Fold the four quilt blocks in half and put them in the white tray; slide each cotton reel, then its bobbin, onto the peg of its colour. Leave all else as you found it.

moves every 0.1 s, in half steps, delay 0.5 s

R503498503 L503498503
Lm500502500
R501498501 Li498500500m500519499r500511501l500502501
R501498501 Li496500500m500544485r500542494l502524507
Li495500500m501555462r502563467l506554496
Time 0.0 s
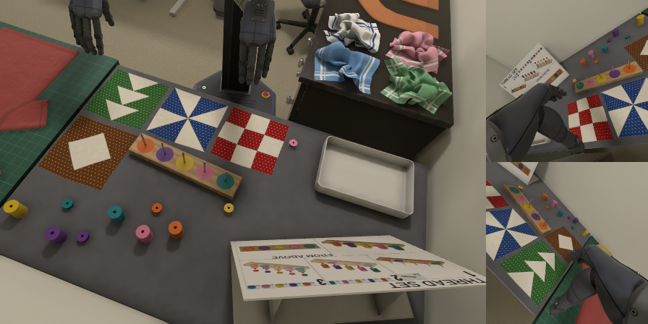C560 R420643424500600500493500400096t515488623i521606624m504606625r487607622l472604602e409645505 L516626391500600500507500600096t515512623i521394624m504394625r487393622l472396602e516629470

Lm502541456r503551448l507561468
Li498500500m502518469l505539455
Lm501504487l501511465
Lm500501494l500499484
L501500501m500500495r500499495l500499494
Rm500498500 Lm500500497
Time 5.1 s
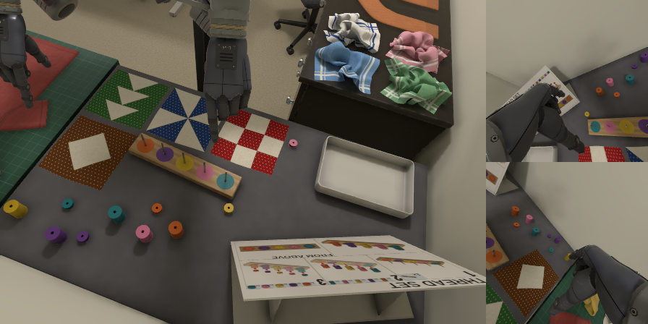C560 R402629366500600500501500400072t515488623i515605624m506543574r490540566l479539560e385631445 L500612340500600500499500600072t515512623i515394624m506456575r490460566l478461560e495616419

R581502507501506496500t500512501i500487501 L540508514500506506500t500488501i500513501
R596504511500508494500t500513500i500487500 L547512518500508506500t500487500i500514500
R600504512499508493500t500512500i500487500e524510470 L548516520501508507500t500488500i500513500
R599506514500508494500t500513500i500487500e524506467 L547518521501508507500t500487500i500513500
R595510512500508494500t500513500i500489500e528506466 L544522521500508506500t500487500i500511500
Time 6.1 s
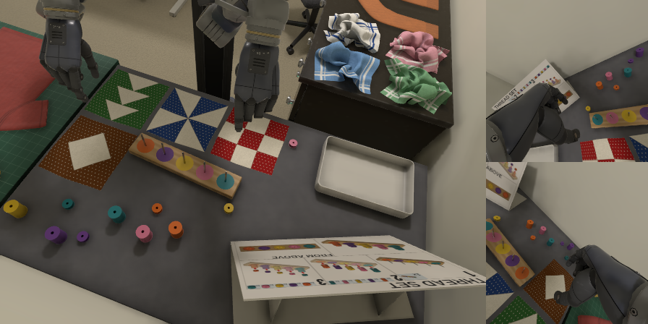C560 R433631368507600500492500400033t515513624i516579625m506543574r490540566l479539560e393635435 L514618345493600501508500600033t515487624i516422625m506456575r490460566l478461560e499621418

R578520512499506493500t500504500i500497500m501500500r500500501l501500500e535506476 L534536520500506508500t500496500i500503500m499500500r500500501l501500500
R575522512499506493500t500496501i499507501m500500501r500500501e535506479 L533538521501508507500t500505501i499492501m500500502r500500501
R574524511499506493500e537508483 L530540521501508507500m500500502
R574526511499506493500l500500501 L528540522501506507500m500500501
R569526512499506493500 L526542522501506507500
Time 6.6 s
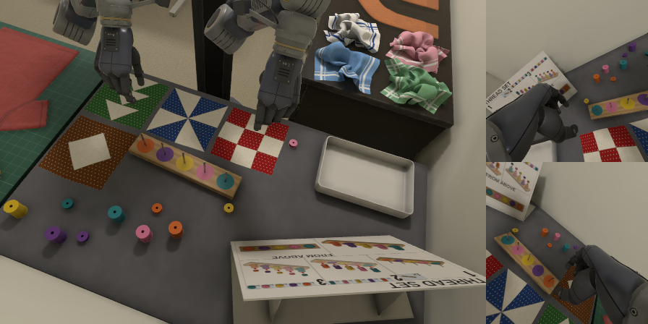C560 R455636370513599498485500401023t515519624i516572625m506543574r490540566l478539559e402637429 L523625349488599502514500599023t515480624i516429625m506456573r490460565l478461559e503626419

R568528514499506493500 L523544522501506507500e511518514
R567530512499506493500 L521546524501506507500e510518516
R562530511497506492500 L519546524501506507500
R559530511497506492500 L517546523501506507500
R558532512499506493500e528508500 L516548524501506507500
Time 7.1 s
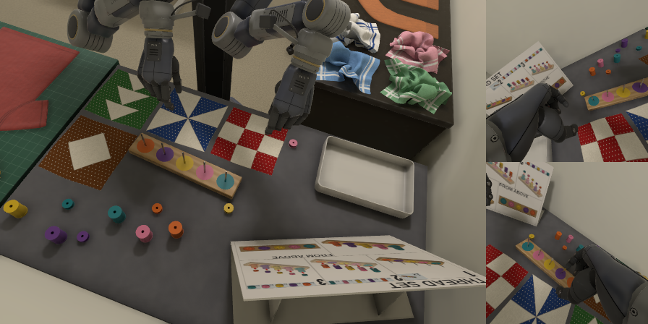C560 R475642373519598496480500402025t515519624i515575625m506543574r490540566l479539559e412640424 L531636355481598504521500598026t515482624i515425625m506457574r490460566l479461559e508632421

R555534512499506493500e525506500 L513550524501506507500
R552538512497506492500e524510507 L510550524501506507500
R550548512497504492500e521514515 L509554525501504507500
R547558512497504492500e516516521 L507562524503504508500
R544568512497506492500e513518527 L507568524503506508500
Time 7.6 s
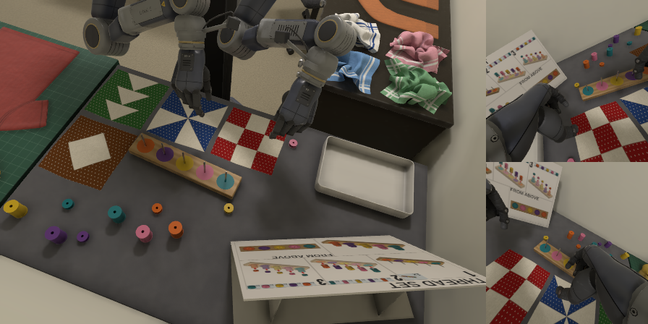C560 R493651376525597493474500403026t515519625i515575625m506543574r490540566l479539560e422643423 L536649360475596507526500596027t515482625i515425625m506457574r490460566l479461559e511638426

R540572511497506492500e511518528 L507570521501506507500
R530560510e507512524 L504558518501504504500
R518542507499502496500e504508516 L503540514501502504500
R507520504 L500518508
R501506501499500499500
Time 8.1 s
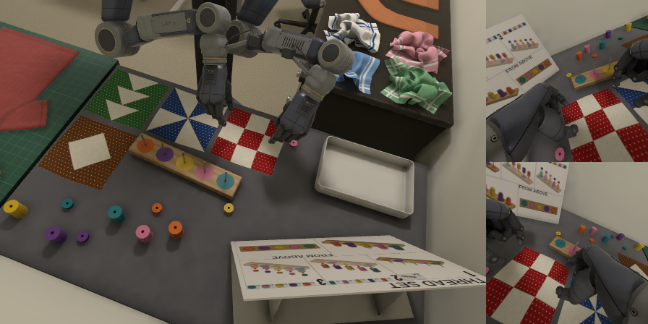C560 R507664378531594490469500405026t515519625i515575625m506543574r490540566l479539560e428646426 L538665367468594510531500595027t515482625i515425625m506457574r490460566l479461559e515644434

L499498501
R499498501
hold
hold
R497498503
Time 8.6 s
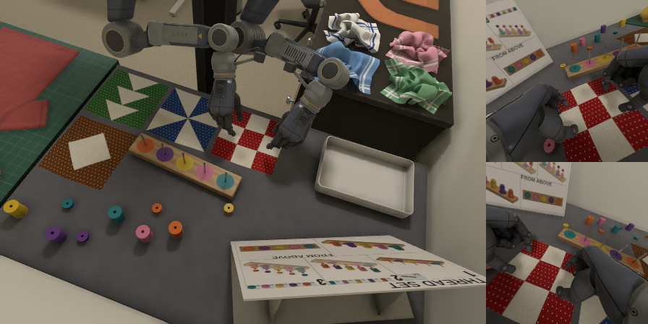C560 R513676380535593487467500406026t515519625i515575625m506543574r490540566l479539560e430649431 L539676370464593512534501594027t515482625i515425625m506457574r490460566l479461559e517648440

L499498504
R500498503
R500498503
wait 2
R499504501 L499502501
R499508501 L499508501501500499500
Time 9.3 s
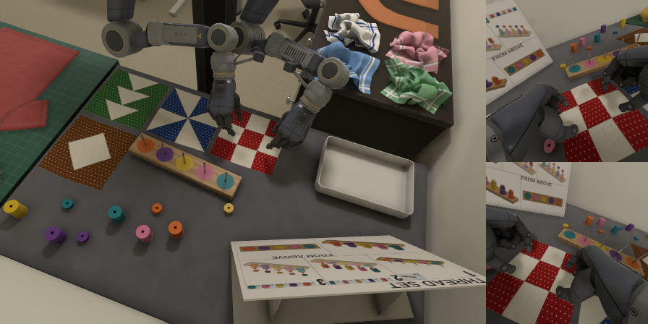C560 R513676380535593487467500406026t515519625i515575625m506543574r490540566l479539560e430649431 L539676370464593512534500594027t515482625i515425625m506457574r490460566l479461559e517648440

R499514501501500499500 L499514501
R500516500 L499516499
R500518500 L499516499501498499500
R499518501 L499516501
R499514501501500499500 L499514501
R499508501 L499510501500500500500
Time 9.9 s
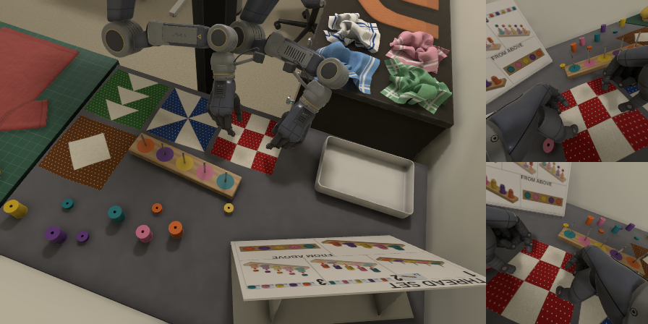C560 R513677380535593487467500406026t515519625i515575625m506543574r490540566l479539560e430649432 L539677370465593513534500594027t515482625i515425625m506457574r490460566l479461559e517648440

hold
hold
hold
R500502500 L499500501
L499502501
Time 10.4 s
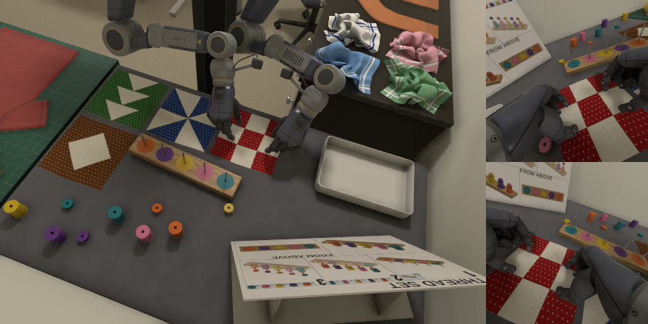C560 R513681379536593488467501406026t515519625i515575625m506543574r490540566l479539560e429650434 L539681370465593513533499594027t515482625i515425625m506457574r490460566l479461559e518649442

hold
R500500503
hold
hold
R499500501 L501502501
R499502501
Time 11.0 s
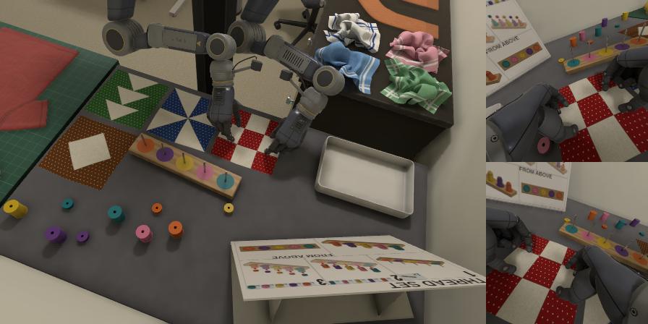C560 R513682379536593489467501406026t515519625i515575625m506543574r490540566l479539560e429650434 L539682370465593514533498594027t515482625i515425625m506457574r490460566l479461559e518649442

L500502503
hold
hold
R500502503497500503500 L499500501496500501500
R500504503494500503500 L500502503494500503500
R500504503496500501500 L500502503496500501500t500499500
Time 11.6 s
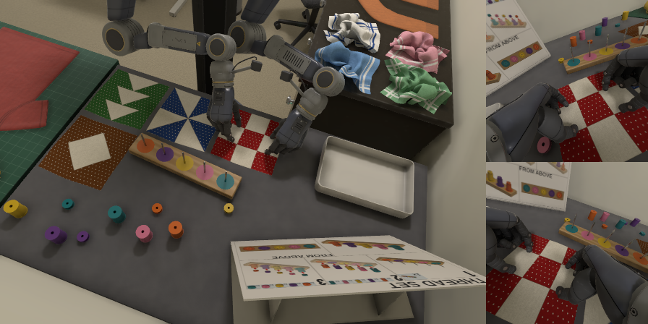C560 R513683379536593489467501406026t515519625i515575625m506543574r490540566l479539560e429650434 L539683370465593514533498594027t515482625i515425625m506457574r490460566l479461559e518649442

hold
Lt499499500
Rt499499500
L499504501
R500504500504500499500 L499504501506500500500
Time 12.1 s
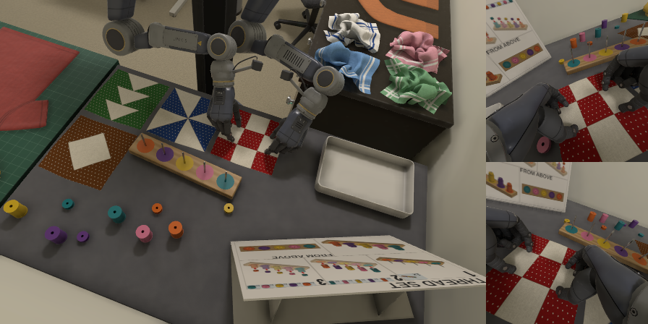C560 R513683379535593486467499406025t516519624i515575625m506543574r490540566l479539560e429650435 L539683370464593511533501594027t516482624i515425625m506457574r490460566l479461559e518649443

R500504500510500499500 L499504499511500497500
R500504500507502499500
hold
R500504503501500499500 L500504503501500499500
Ri499501501 Li499498501
Lt500501500
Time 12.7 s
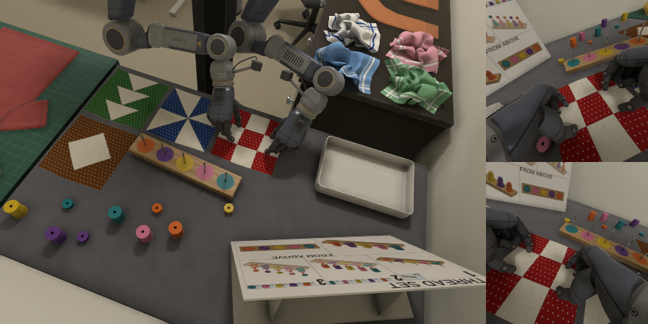C560 R513683379536593489467501406025t515519624i515575625m506543574r490540566l479539560e429651435 L539683370465593514533498594026t515481624i515425625m506457574r490460566l479461559e518649443

Rt500504500i500498501 L500504503t500496500i499501501
R500504503501500501500t500505500i500495500 L500504503500500500500t501495500i500504500e496498499
R500504503499500501500t500505500i500494500 L500504503499500501500t500495500i500505500
Rt500504500i500494500 Lt500495500i500505500
Rt500504500i500493500 Lt500496500i500505500
Rt500504500i500492499 Lt500496500i500506500
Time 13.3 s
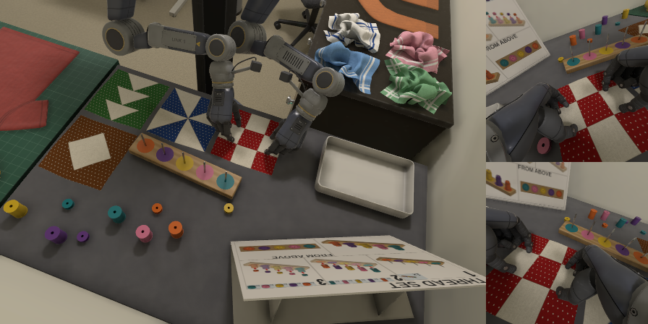C560 R513683379537592490467503406026t515518624i515575626m506543574r490540566l479539560e429650434 L539683370466593515533497594025t515481624i515426625m506457574r490460566l479461559e518649441

Rt500504500i500491499 Lt500496500i500507500
Rt500504500i500492499 Lt500496500i500508499
Rt500504500 Lt500496500i501509499
Rt500504500i500494500 Lt500496500i501509499
Rt500504500i501494500 Lt500496500
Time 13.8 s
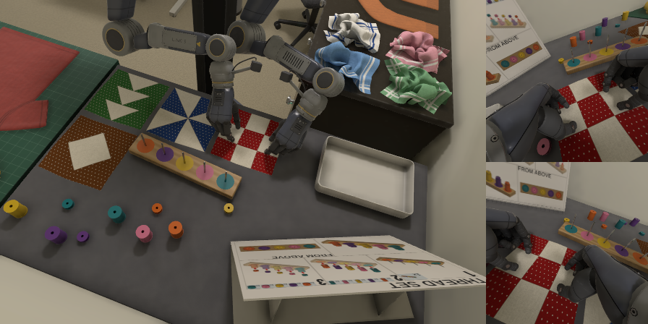C560 R512683379536592488466501406017t515525624i515570626m506543574r490540566l479539560e429650435 L539683369465593514533498594017t515474624i515429626m506457574r490460566l479461559e518648441

Rt500505500i501494500 Lt500496500i500507500
Rt500505500i501492499 Lt500496500i500506500
Rt500505500i501493500 Lt500496500i501507500
Rt499505500i500493500 Lt500495500i501509499
Rt500505500i501493499 Lt500495500i501510499
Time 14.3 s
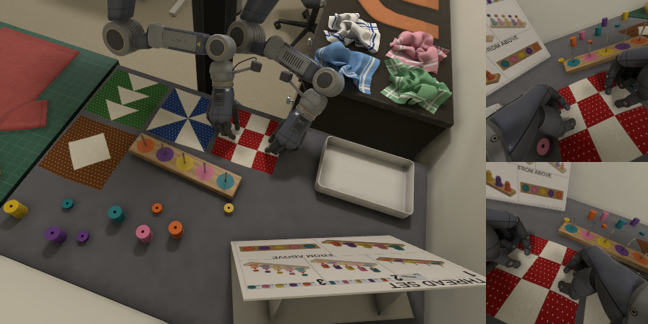C560 R512683379536592489466502406007t515531624i515563626m506543574r490540566l479539560e429650435 L539683369465593514533498594007t515468624i516436626m506457574r490460566l479461559e518648441

Rt500505500i501491498 Lt500495500i501509498
Rt500506500 Lt500495500i501508498
Rt500507500 Lt500494500
Rt500507499 Lt499495500
R500504497t500506498e499496490 L499502499t500493497i501508497
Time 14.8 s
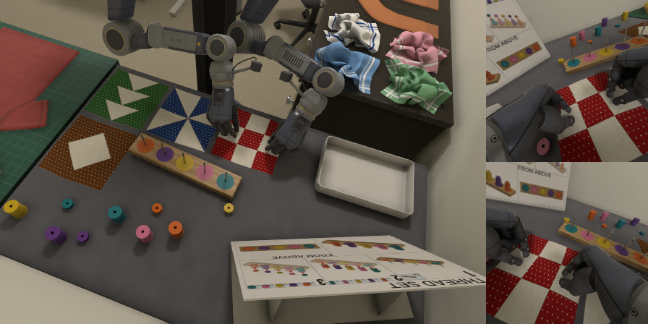C560 R512683379536592489466502406000t515537625i516556627m506543574r490540566l479539560e429650435 L539683369465593514533498594000t515462625i516441627m506457574r490460566l479461559e518648441

R499504493t500502498i500498499 L499502496t501479492i504522491m500500497r500500498l500499498
R496504490 L497502492t503467484i507532483r500500497l500500497
R494504492t504538482i507465480m500500497r500500497l500500497 L497502492t503464482i507534480m500500497
Rt504538483l501500497 L497502494t504464482m500500497r500500497l501500498
R499502499t504536483i507467481m500500497r500500497 Li507533481m500500497r500500497l501499498
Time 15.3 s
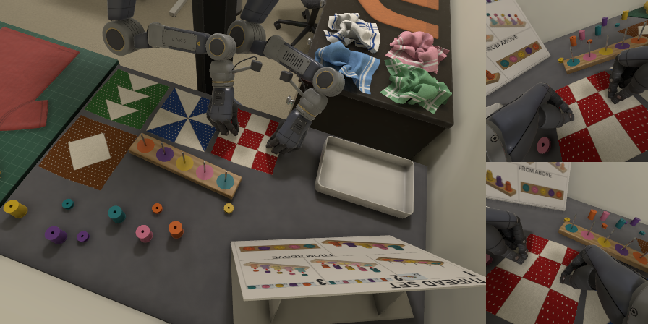C560 R513683379537592489467502406000t515541626i517552626m506543574r490540566l479539560e429650435 L539683370465593514533498594000t516458626i516446626m506457574r490460566l479461559e518648441

Rt502517492i503484493m500500497r500500497l501501497 Lm500500497l501499498
Rt502509496i502492497m500500497r500500497 Lm500500497r500500497l500500498
Rt501505496i501495498m500500497r500500497l500500498 Lm500500497l500500498
R496500501499500501500t501502497i501498499r500500499 L499500501t503470486i505527485m500500499
R493492504t500490500i499510502m500500502r500500502l501500502 L499494501499500499500t501496497i501503498m500500503r500500502l500500502
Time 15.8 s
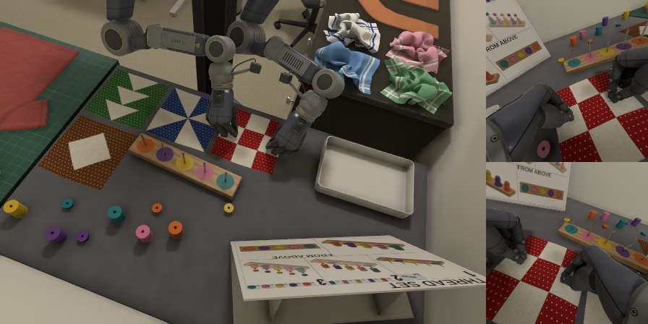C560 R512683378537592489467502406000t515543625i517551625m506543572r490540564l479539557e429650433 L538683368465593515533497594000t515458625i517450625m506456571r490460563l479461556e518648440

R490484507499500501500t500477500i499520501m500500506l500500502 L500488503t500527501i498470502m500500506r499499505l500499504
R487480510497500500500t500474500i498525500m500500506r500500502 L500484506497500497500t501536500i498462501m500500506l500501505
R486480511497500500500t500482500i499520499m500500502r500500502l500500502 L500486506497500497500t501531500i499470500m500500502r500500504l500501504
R483484511i499511499m500500501r500500502l500500502 L500492506499500496500t500519498i499484498m500500502r500500502
R484488510t500498500m500500501r500500502 L499498504497500494500m500500502r500500502
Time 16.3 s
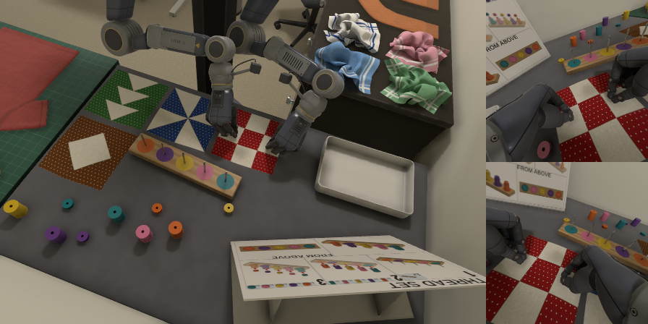C560 R512683377536593489467502406000t515541624i517552625m506544568r490540560l479540554e429650433 L538683368465593515533497594000t515458625i517450625m506456566r491460559l479460553e517648440

R484488510i499500500r500500502l500500502 L499500504496500493500
R483490509i500499500 L499498504496500493500
R483492509t500501500 L499498504499500493500
R483492511e489502517 L499498504497500492500
R482492510499500499500i500499499e489502517 L499498504496500490500
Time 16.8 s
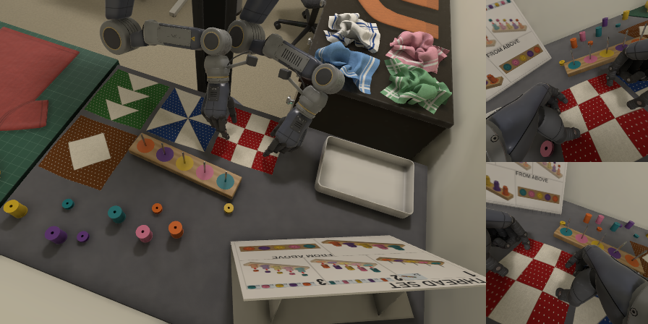C560 R508678380536593487467500406032t514514624i515579626m506543573r490540564l479540558e427651437 L539680369469594513533498594044t515493625i515412626m506457573r490460565l479461559e517649442

R483492509 L500500506496500490500
R483492509 L499500504496500490500
R482492510 L499500504497500489500
R482496510 L497500506496500487500
R483496511499500499500 L497500506496500487500e500504523
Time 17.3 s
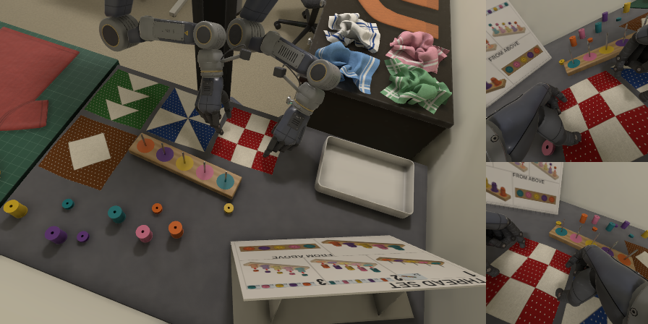C560 R504676382536593488467500406031t515515624i515579626m506543574r490540566l479540559e425652442 L538680369475596510533498594048t515496624i515410626m506457574r490459566l479461559e517649445

R483496509 L497498503496500487500
R483496509500500497500 L496500504494500486500
R482498510 L496500504494500486500
R483498509e477494506 L499498504494500486500
R487500507e483496503 L500498503496500490500
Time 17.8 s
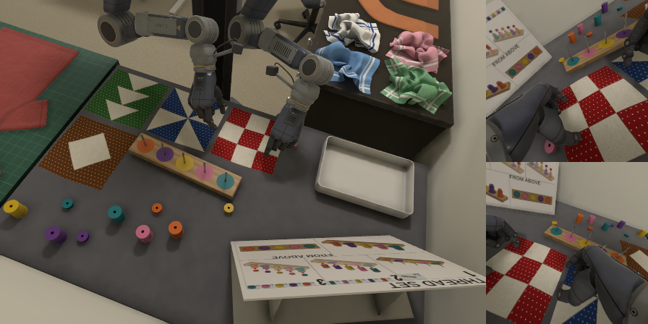C560 R499674384536592487467500406030t515515624i515578625m506543574r490540566l479540559e422653448 L539680370485599507533498594048t515496624i515410626m506457574r490459566l479461559e518651452

R492500506499500499500e489498500 L499500501497502494500
Re493498499
R499498501500500500500
L500498503
hold
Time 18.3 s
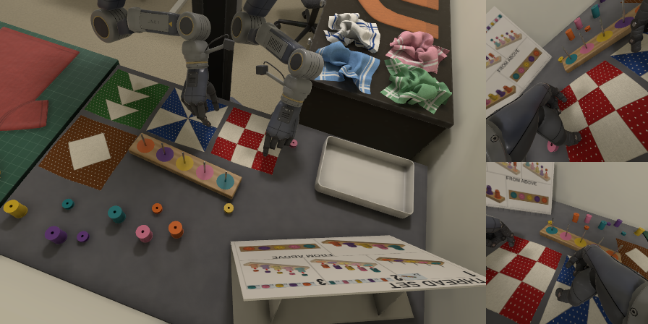C560 R495673386538592487467500406030t515515624i515578625m506543574r490540566l479540559e417652450 L538680370498600502533499595048t515496624i515410626m506457574r490459566l479461559e520653459

hold
R501500501 L500504503
L500510503
L500512503
L500510503
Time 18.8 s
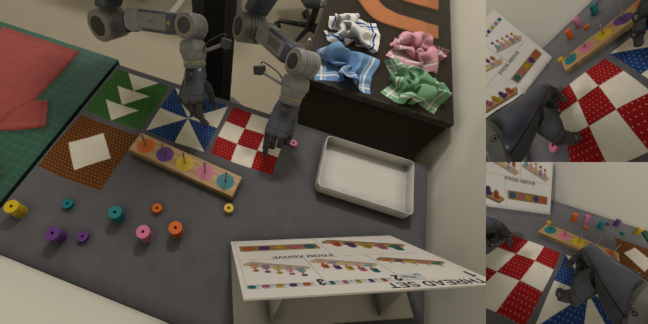C560 R494673386538591486467500406030t515515624i515578625m506543574r490540566l479540559e415652450 L538680370500600501533499594048t515496624i515410626m506457574r490459566l479461559e521653460

L500506503
hold
hold
hold
L499500501
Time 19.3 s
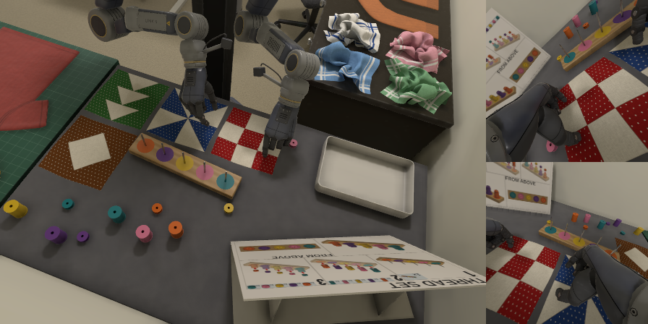C560 R494674386538591486467500406030t515515624i515578625m506543574r490540566l479540559e415652450 L538683370500600501533499594048t515496624i515410626m506457574r490459566l479461559e522654461

L499502501
hold
Li501500500
hold
L500502503500500500500
Li501499499
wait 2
Li501500500
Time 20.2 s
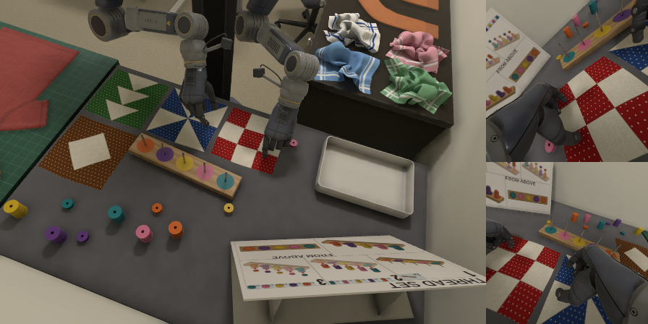C560 R494673386538591486467500406030t515515624i515578625m506543574r490540566l479540559e415652450 L538683370500600501533499594048t515496624i514411626m506457574r490459566l479461559e523654462

L499502501
hold
Li500501501
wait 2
Lt500496500i500505500
Lt500488500i500512500
Lt500495500i500505500
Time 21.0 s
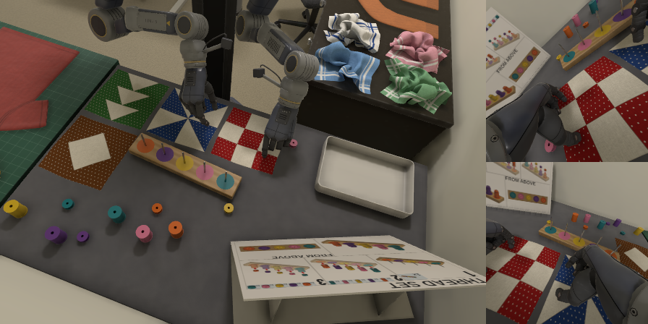C560 R494673386538591486467500406030t515515624i515578625m506543574r490540566l479540559e415652450 L538683370500600500533500594048t515496624i515410625m506457574r490459566l479461559e523654462

Lt501482499i502518499m500500498r500500498l500500498
L503504503t502470495i503530495m500500497r500500497l501500497
Lt503466493i504535493m500500497
Lt502473492i503527492m500500497r500500497l501499497
Lt501489498i501510498m500500497r500500497
Lt500499501i500500501m500500497l500499498
Lt499502502i499497502m500500497r500500497l500500498
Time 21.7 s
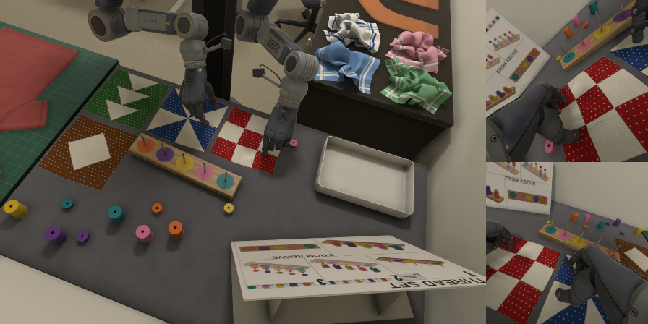C560 R494674386538591486467500406030t515515624i515578625m506543574r490540566l479540559e415652450 L538683370500600500533500594032t515485624i515420625m506457573r490459565l478461558e523654462

Lt499504502i499497502m500500497l500500498
Lt499504502i499496502m500500497r500499497l500499498
Lt499505502i499496502m500499498r500499499
Li499496502m500499500l500499501
Li499496502m500500502r500500502l500500502
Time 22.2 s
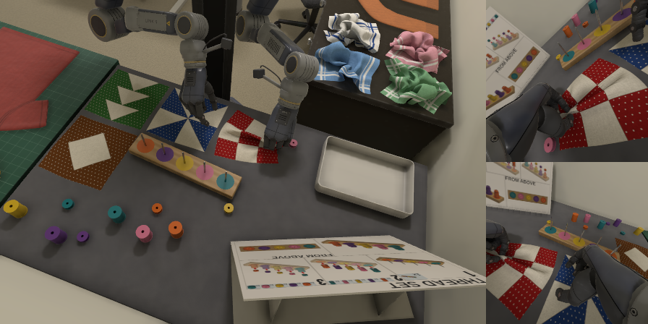C560 R494673386538591486467500406030t515515624i515578625m506543574r490540566l479540559e415652450 L538684370500600501533499594000t516461620i517446621m506457569r490460561l479460555e523654462

Lt500503501m500501504r500500503l501501503
Lt500502501i499498501m500501504r500500504l501501503
Lt501492498i501506498m500500503r500500502
Lt502481493i503517493m500499500r499500500l500500499
Lt503472488i505525488m500500497r500500497
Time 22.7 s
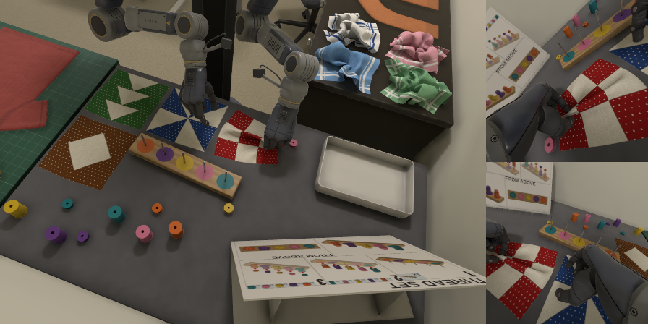C560 R494673386538591486467500406030t515515624i515578625m506543574r490540566l479540559e415652450 L538683370500600501533499594000t515464623i516443623m506456565r490459558l478459552e523654462

Lm500500497l500500498
Lm500500497r500499497l500499498
Lt503475488i505523488m500500497r500499497l500499498
Ll500499498
Lt503474488i505524488m500499498r500499498l500499498
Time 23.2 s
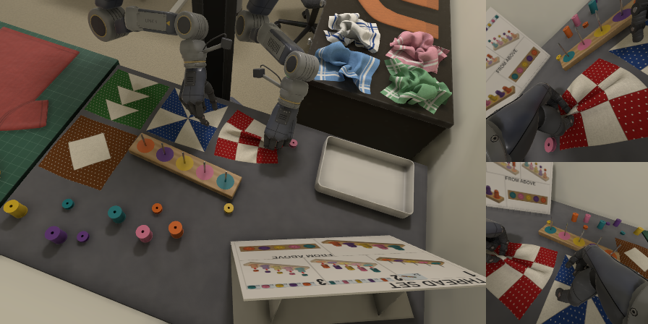C560 R494674386538591486467500406030t515515624i515578625m506543574r490540566l479540559e415652450 L538683370500600501533499594000t516461622i517447623m506456569r490459562l479460556e523654462

Lm500499498
hold
Lt503473487i505525487
hold
Lt503472487
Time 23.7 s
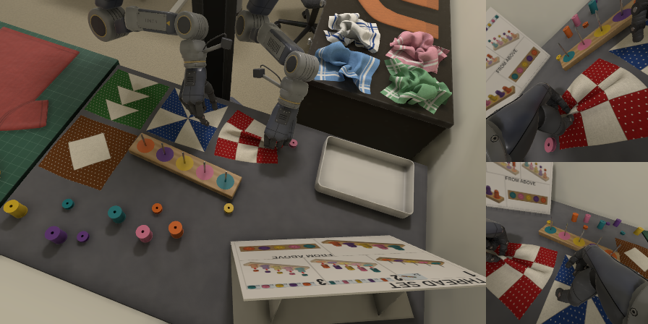C560 R494673386538591486467500406030t515515624i515578625m506543574r490540566l479540559e415652450 L538683370500600501533499594000t516461622i517447623m507456564r490458557l478459552e523654462

L501498501501500504500
L501490501504500510500i505525486
L503486500506500517500i505526486
L503486500507500521500t503472486
L503488500507500524500
L503490500507500524500t503471486
L504494501507500524500
L504496501507500524500
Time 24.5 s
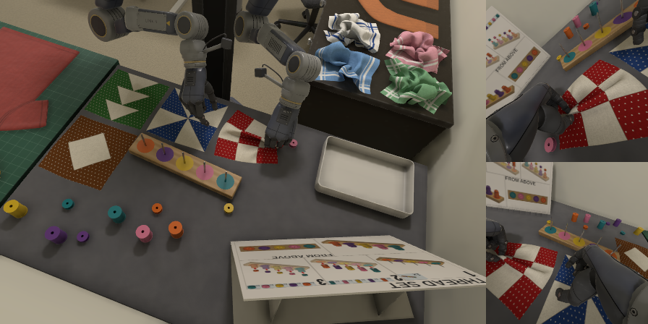C560 R494674386538591486467500406030t515515624i515578625m506543574r490540566l479540559e415652450 L538682370497600502533499594000t516461623i517447624m507455563r490457556l478458551e522654460

L504498501507500518500
L503498500504500513500
L501498501501500507500
hold
hold
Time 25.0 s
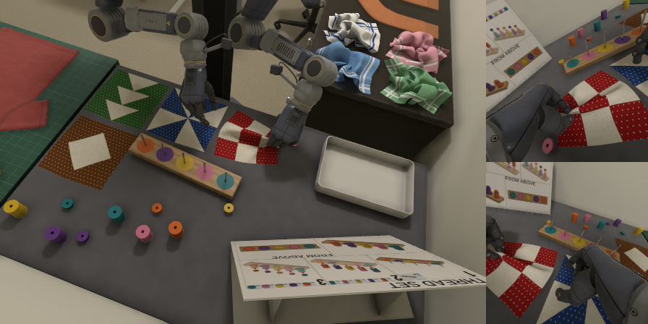C560 R494673386538591486467500406030t515515624i515578625m506543574r490540566l479540559e415652450 L538680370473596510533500594000t516461623i517447624m507455563r490457556l478458551e518650446

R501498501 L499500501501498501500
R516498493501500504500
R528500489503500508500e562518508 L501500501501500504500
R535504490504500510500e548506474 L503498503501500507500
R537504488503500508500e522490432 L501498501501500507500
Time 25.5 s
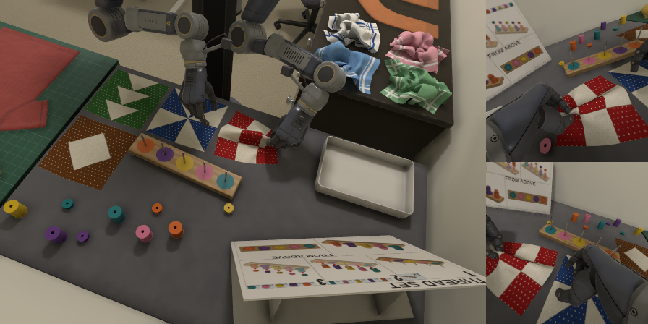C560 R494673386538591486467500406030t515515624i515578625m506543574r490540566l479540559e415652450 L539679370465593512533500594000t516461623i517447624m507455563r490457556l478458551e518649443

R537502486503500508500 L500498500503500506500
R537504483503500508500 L500498500503500506500
R541506484503500508500 L501498501501500507500
R538510487501500507500 L500498503501502507500
R531514491503500506500 L500498503501500504500
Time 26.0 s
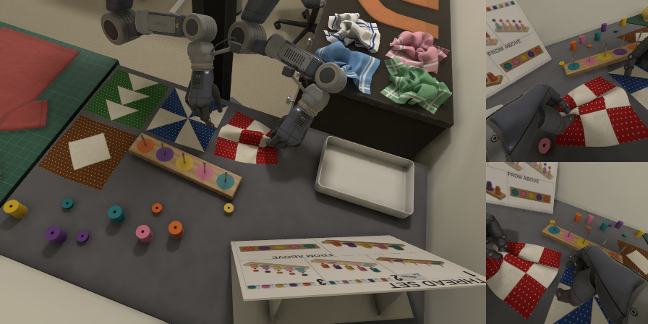C560 R498674384534593489467501406030t515515624i515578625m506543574r490540566l479540559e424654449 L539679370462592513533500594000t516461623i517447624m507455563r490457556l478458551e518649441

R521520493
R516526496
R507528499
R503524500
R501514501
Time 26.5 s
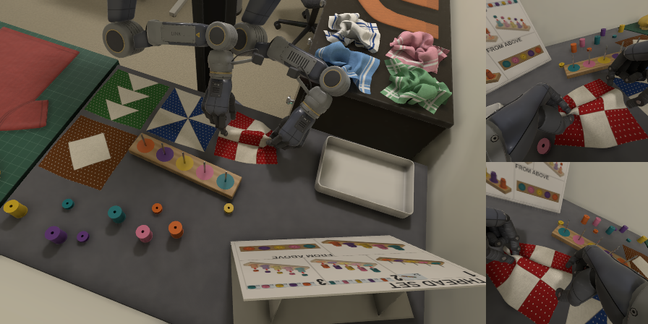C560 R509676379526596491466500406030t515515624i515578625m506543574r490540566l479540559e431649430 L539679370457589515533500594000t516461623i517447624m507455563r490457556l478458551e519648438

hold
Ri500500501
Rt501501501
Rt501503501i500497501
Rt500505500i500495500
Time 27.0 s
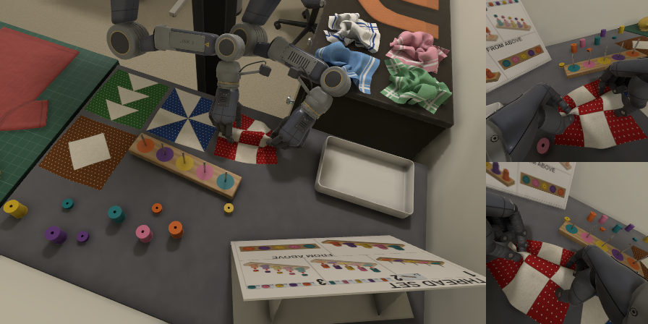C560 R512683378525597492466501406030t515515624i515578625m506543574r490540566l479540559e434648429 L539679370456588516533500594000t516461623i517447624m507455563r490457556l478458551e519648438

Rt500505500
Rt500506500i500494500
R499504504t500505500
Rt500506500i500494500
Rt500506499i500493499
Ri500492499
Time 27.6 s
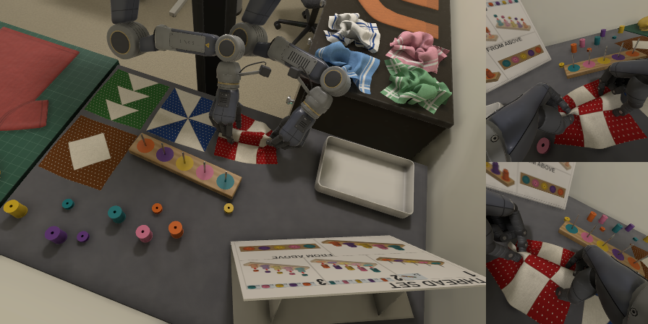C560 R513683378525596492466501406027t515518625i515577626m506543574r490540566l479540559e434648429 L539679370456588516533500594000t516461623i517447624m507455563r490457556l478458551e519648438

Rt500505500
hold
Rt500503500i501493500
Rt500504500
Rt500504500i501494500
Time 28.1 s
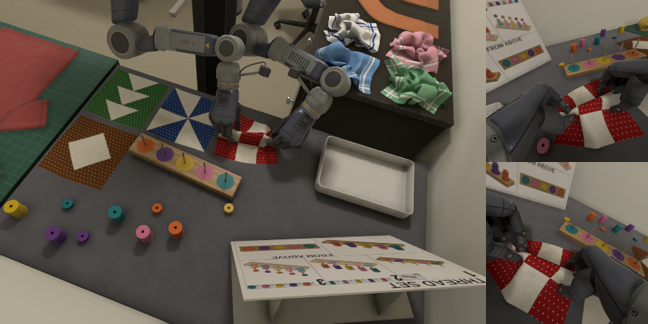C560 R512683377525596491466500406018t515525624i515574626m506543574r490540566l479540559e434648429 L539679370456588516533500594000t516461623i517447624m507455563r490457556l478458551e519648438

Rt500504500i500492499
Rt500504500i500492499
Rt499504500i500492499
Rt500504500i501492499
Rt500504500i501492499
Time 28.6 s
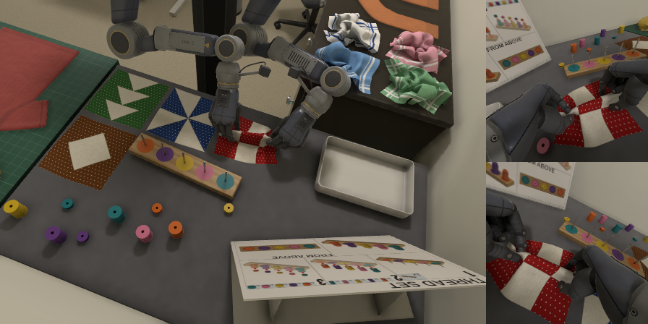C560 R512683378525596491466500406010t515531624i515570626m506543574r490540566l479540559e434648429 L539679370456588516533500594000t516461623i517447624m507455563r490457556l478458551e519648438

Rt500504500i501493500
Rt500504500i501494500
Rt500505500i501494500
Rt500505500i501492499
Rt500506500i501492499
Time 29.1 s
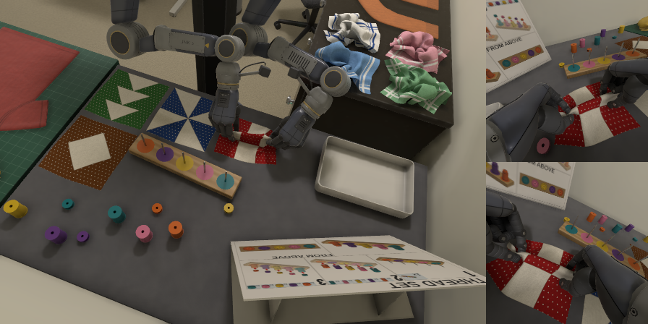C560 R512683377525596491466500406002t515536625i515564626m506543574r490540566l479540559e434648429 L539679370456588516533500594000t516461623i517447624m507455563r490457556l478458551e519648438

Ri501492499
Rt500505498i501492497
Rt502519493i504477491m500500498r500500498l500500498
Rt503532486i506466484m500500497r500500497
Rt504538482i508463480m500500497l501500497
